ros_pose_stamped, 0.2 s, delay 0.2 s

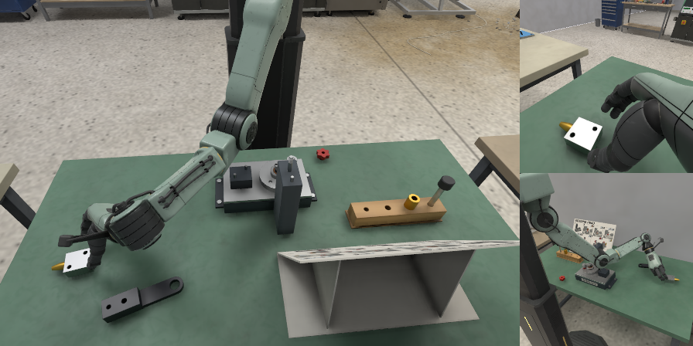R 487 -502 58, 14 -52 -84, -97 -25 0, 68, tips 19 13 149, 31 100 150, 8 100 150, -13 48 80. Base. Camera 875 -175 677, -67 11 -73, 15 99 2
pose: {position: {x: 0.4874, y: -0.5017, z: 0.0578}, orientation: {x: 0.759, y: -0.587, z: 0.223, w: 0.170}}
gripper: {position: 0.0679}
thumb: {thumb_x: 0.0191, thumb_y: 0.0127, thumb_z: 0.1487}
index: {index_x: 0.0307, index_y: 0.0998, index_z: 0.1501}
middle: {middle_x: 0.0080, middle_y: 0.0995, middle_z: 0.1495}
ring: {ring_x: -0.0134, ring_y: 0.0485, ring_z: 0.0797}
base: {forward: 0.0000, left: 0.0000, turn_left: 0.000}

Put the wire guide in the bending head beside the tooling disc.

pose: {position: {x: 0.4967, y: -0.5269, z: 0.0402}, orientation: {x: 0.730, y: -0.628, z: 0.204, w: 0.176}}
gripper: {position: 0.0675}
thumb: {thumb_x: 0.0189, thumb_y: 0.0125, thumb_z: 0.1487}
index: {index_x: 0.0307, index_y: 0.1001, index_z: 0.1501}
middle: {middle_x: 0.0081, middle_y: 0.0987, middle_z: 0.1495}
